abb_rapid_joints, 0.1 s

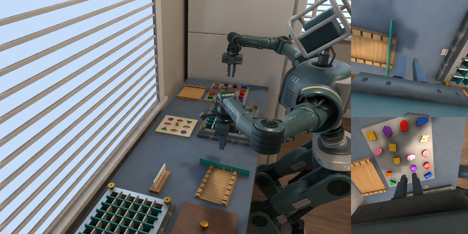R joints 92 70 -80 102 -86 102 -57, 432 -369 140, 0 0 -100, -100 0 0, 14. L joints 107 64 -108 127 95 -84 58, 358 245 81, 0 -1 -100, -6 -100 1, 17. Torso joints 284. Base. Camera 212 1241 799, 28 -81 -51, -95 -32 -1
T_ROB_R: MoveAbsJ [92.2,69.8,-80.2,102.4,-86.3,101.5,-56.8], vmax, fine, tool0;
T_ROB_R: g_MoveTo 14.3;
T_ROB_L: MoveAbsJ [107.4,64.0,-107.6,127.0,95.1,-83.7,58.0], vmax, fine, tool0;
T_ROB_L: g_MoveTo 17.1;
Set_torso [283.8];
Set_base [0.0,0.0,0.0];

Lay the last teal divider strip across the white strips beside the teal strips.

T_ROB_R: MoveAbsJ [92.2,69.7,-80.2,102.4,-86.4,101.5,-56.8], vmax, fine, tool0;
T_ROB_L: MoveAbsJ [106.9,73.1,-108.2,126.2,93.2,-85.7,48.1], vmax, fine, tool0;
Set_base [0.2,0.0,0.0];
